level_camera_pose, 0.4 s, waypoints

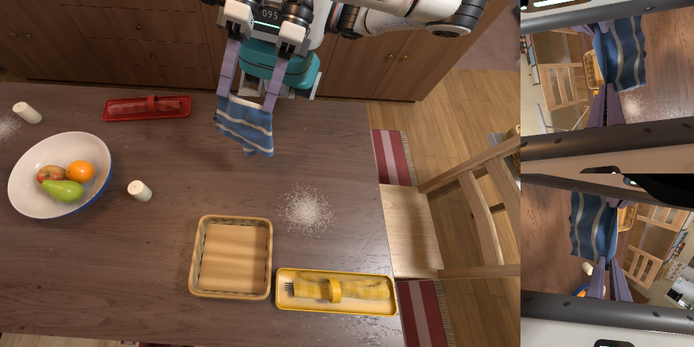R -79 426 414, -28 71 -64, -5 -68 -73, 10. L 26 448 386, -28 71 -64, 5 68 73, 3. Base. Camera 754, 2 90 43, 100 -2 0
R480607353472571436495432427010 L507612347472571436505568573003 B500500500

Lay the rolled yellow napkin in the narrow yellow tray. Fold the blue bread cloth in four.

R483602354471564428515429431005 L509610351471564429485570570000
